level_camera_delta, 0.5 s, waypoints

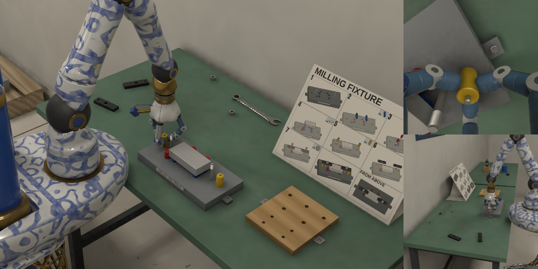R -69 1148 1510, 0 100 1, 31 -1 95, 16, tips 0 -19 131, 13 7 131, -12 7 132. Base. Camera 1196, 2 60 80, 100 -4 0

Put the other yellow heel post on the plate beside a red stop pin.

R500500500500500500507t500496500i503502501m498501500
